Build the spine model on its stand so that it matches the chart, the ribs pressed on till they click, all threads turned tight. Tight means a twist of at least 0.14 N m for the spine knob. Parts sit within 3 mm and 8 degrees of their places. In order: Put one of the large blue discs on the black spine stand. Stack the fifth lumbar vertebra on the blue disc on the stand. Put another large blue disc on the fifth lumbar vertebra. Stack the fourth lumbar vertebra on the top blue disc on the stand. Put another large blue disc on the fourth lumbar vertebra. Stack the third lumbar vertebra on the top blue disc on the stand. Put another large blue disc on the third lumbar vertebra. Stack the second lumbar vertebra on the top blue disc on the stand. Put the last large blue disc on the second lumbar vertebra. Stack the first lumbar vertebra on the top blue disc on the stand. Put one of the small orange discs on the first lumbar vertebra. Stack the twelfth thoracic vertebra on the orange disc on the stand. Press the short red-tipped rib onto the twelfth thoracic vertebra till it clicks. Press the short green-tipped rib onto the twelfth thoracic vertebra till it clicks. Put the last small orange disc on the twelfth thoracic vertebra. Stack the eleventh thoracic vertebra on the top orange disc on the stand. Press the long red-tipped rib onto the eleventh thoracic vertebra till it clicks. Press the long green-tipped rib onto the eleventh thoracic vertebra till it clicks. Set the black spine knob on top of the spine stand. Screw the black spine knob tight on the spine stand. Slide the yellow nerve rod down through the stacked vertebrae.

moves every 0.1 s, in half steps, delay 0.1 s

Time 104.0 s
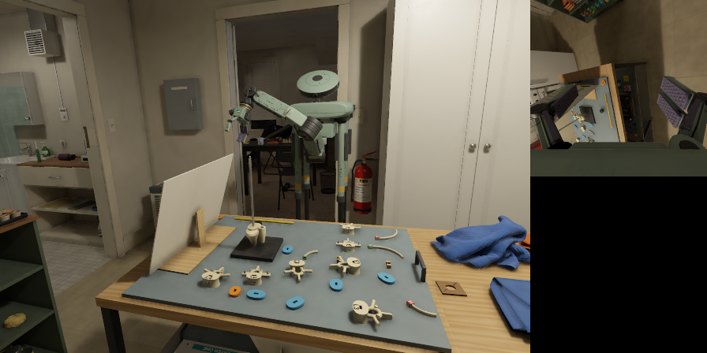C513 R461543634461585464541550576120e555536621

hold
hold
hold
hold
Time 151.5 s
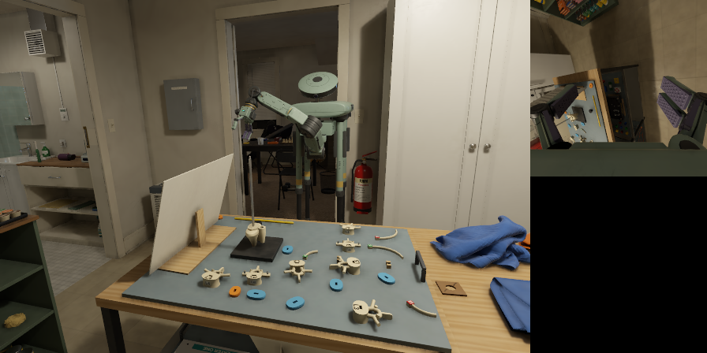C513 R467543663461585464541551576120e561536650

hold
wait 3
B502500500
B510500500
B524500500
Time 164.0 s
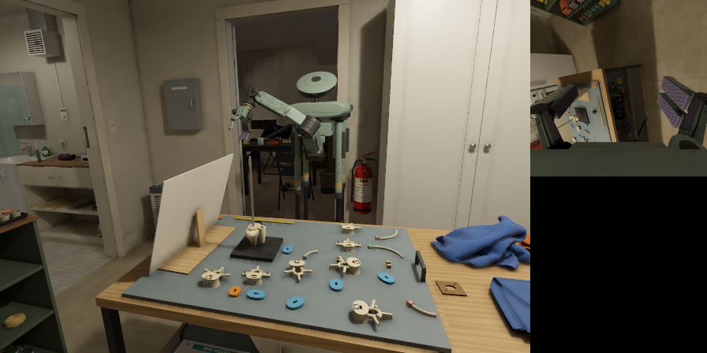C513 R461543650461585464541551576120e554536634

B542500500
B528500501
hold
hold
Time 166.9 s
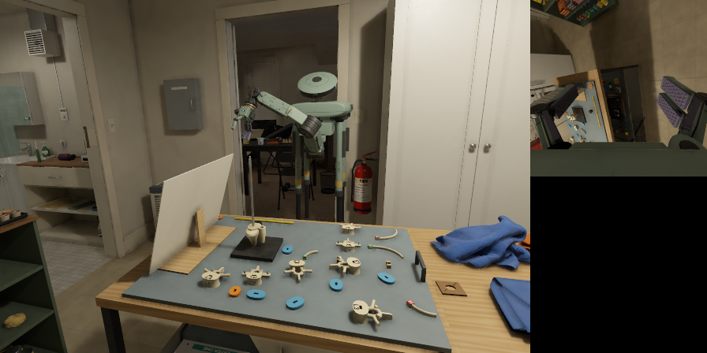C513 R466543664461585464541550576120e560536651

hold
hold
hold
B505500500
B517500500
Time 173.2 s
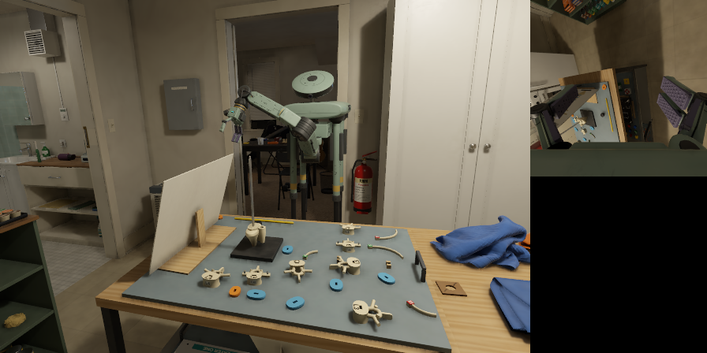C513 R454544637461585465541550576120e549536626

B453499500
B446499500
B448499500
B458500500
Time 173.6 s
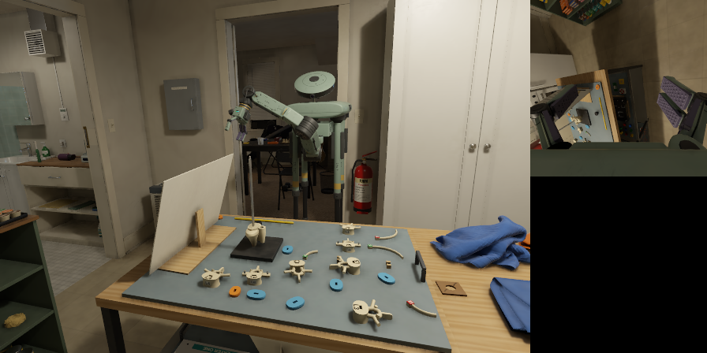C513 R460543653461585464541550576120e554536640

B474500500
hold
hold
hold
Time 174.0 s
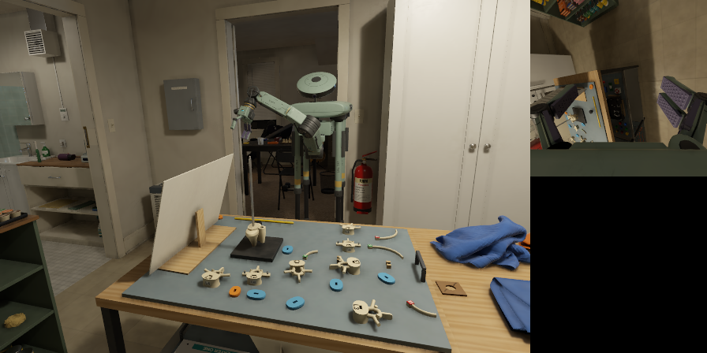C513 R465543665461585464541551576120e559536651

hold
hold
hold
hold
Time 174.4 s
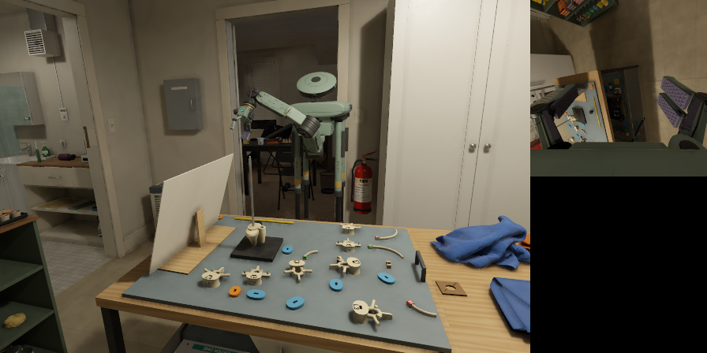C513 R464543664461585464541550576120e558536651

hold
hold
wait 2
B505500500
B517500500
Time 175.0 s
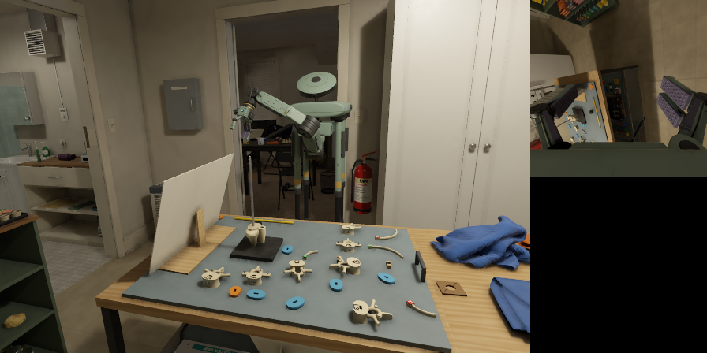C513 R464543664461585464541551576120e558536651

B533500500
B547500500
B553500500
B552499501
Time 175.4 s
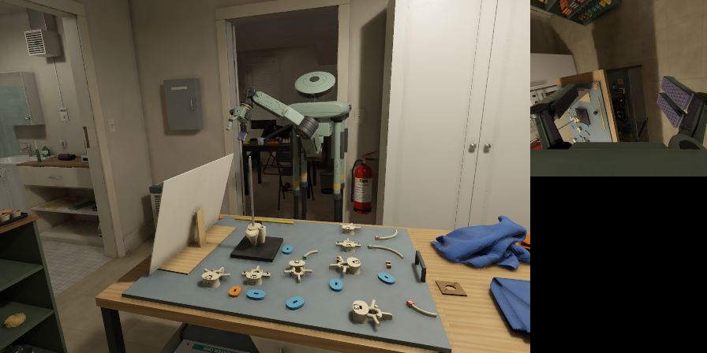C513 R458543647461585464541551576120e552536635

B542499501
B528500500
hold
hold
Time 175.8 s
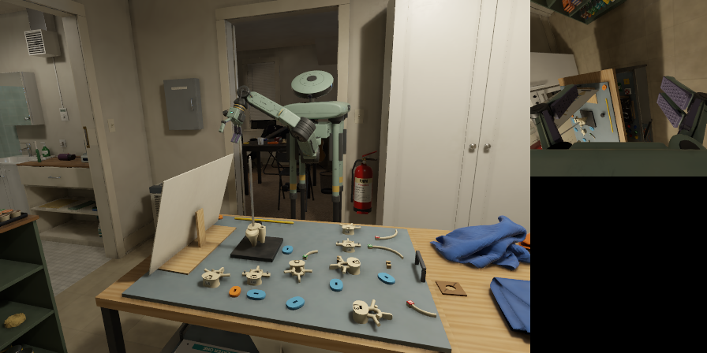C513 R453544635461585465541550576120e548536622

hold
hold
hold
hold
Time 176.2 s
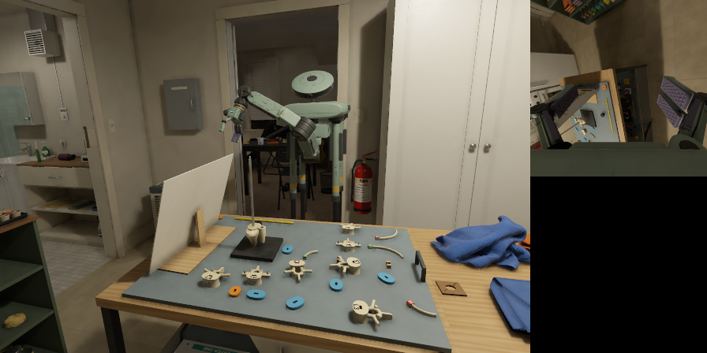C513 R454543636461585464541550576120e548536623

hold
hold
hold
hold
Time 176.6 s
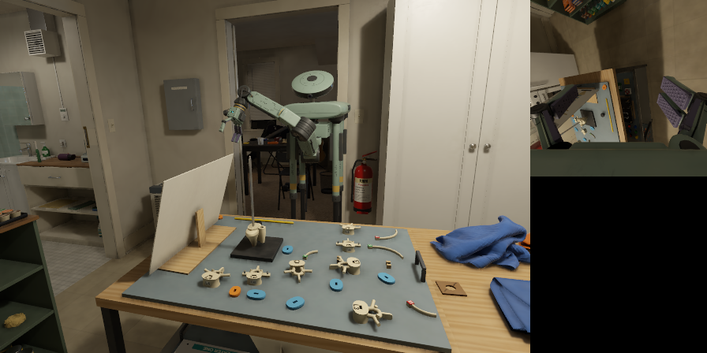C513 R454543636461585464541550576120e548536623

hold
B495500500
B483500500
B467499500
B453499500
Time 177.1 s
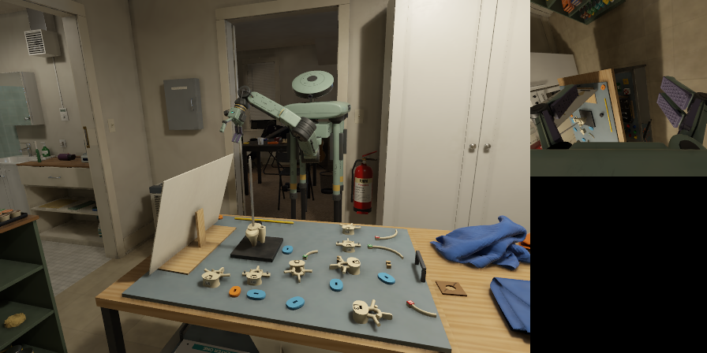C513 R456544641461585465541550576120e550536629

B446499499
B447499499
B457499500
B473500500
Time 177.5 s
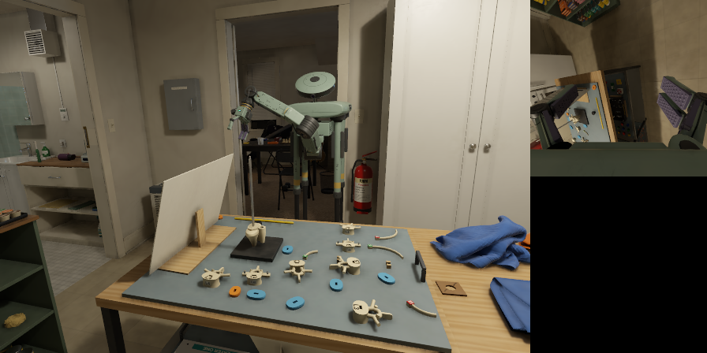C513 R462543661461585464541551576120e555536645

hold
hold
hold
hold
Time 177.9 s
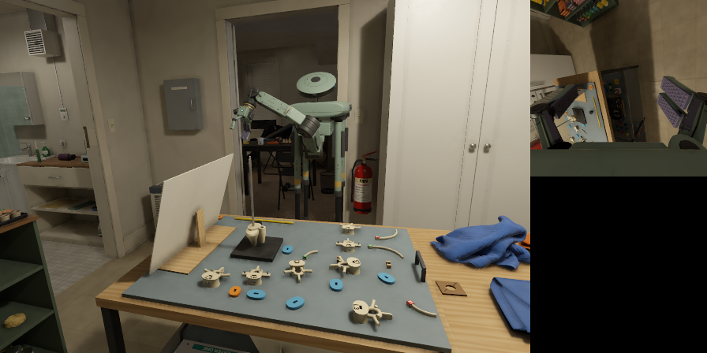C513 R464544664461585464541550576120e558536651

hold
hold
hold
hold
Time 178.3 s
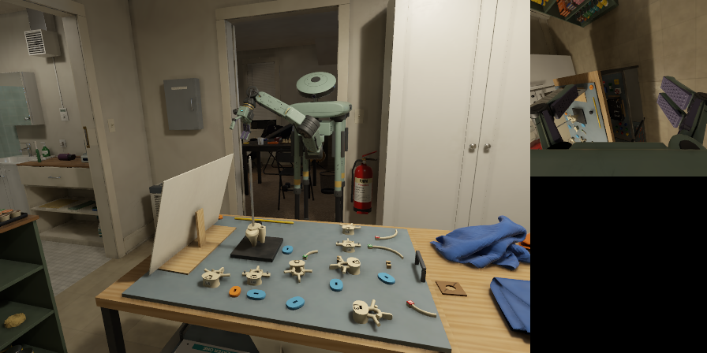C513 R464543664461585464541550576120e558536651

hold
hold
hold
B505500500
B517500500
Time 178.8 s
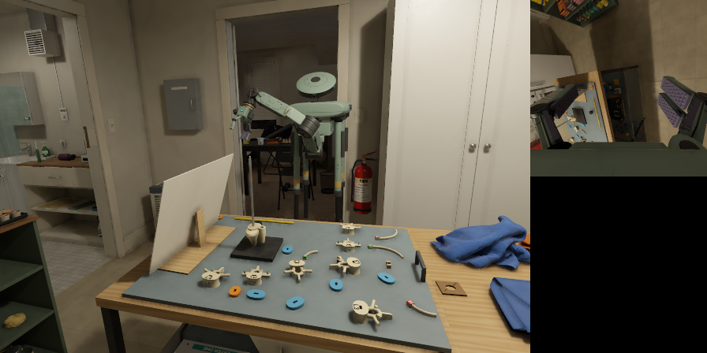C513 R464543664461585464541551576120e558536651

B533500500
B546500501
B553500501
B552500501
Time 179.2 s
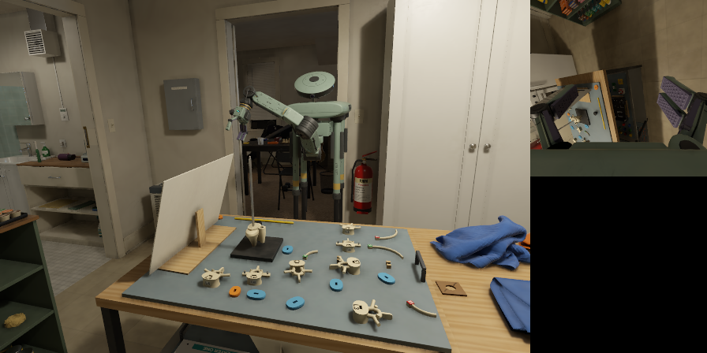C513 R458543648461585464541551576120e552536635

B542500500
B528500500
hold
hold
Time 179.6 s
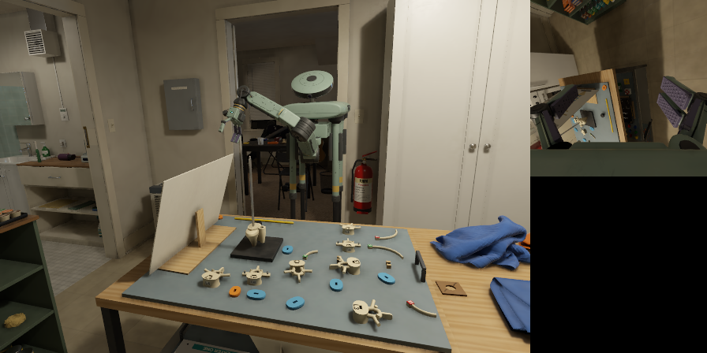C513 R453544635461585465541550576120e548536623

hold
hold
hold
hold
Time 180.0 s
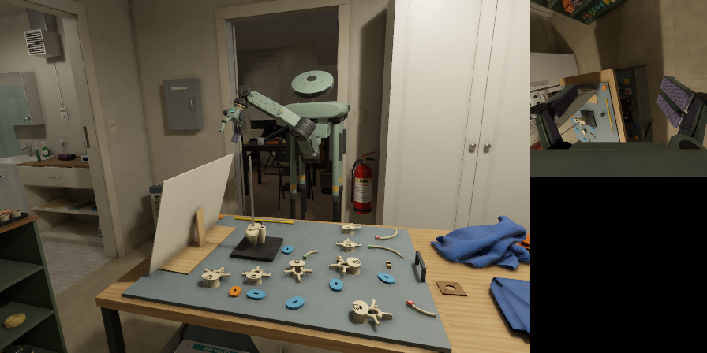C513 R453543636461585464541550576120e548536624

hold
hold
hold
hold
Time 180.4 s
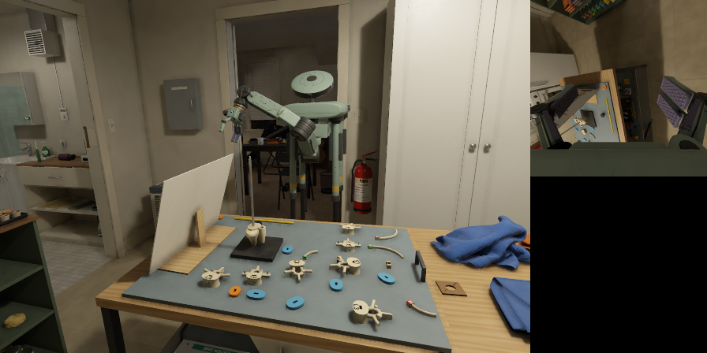C513 R453543636461585464541550576120e548536623

hold
B495500500
B483499500
B467499500
B453499499
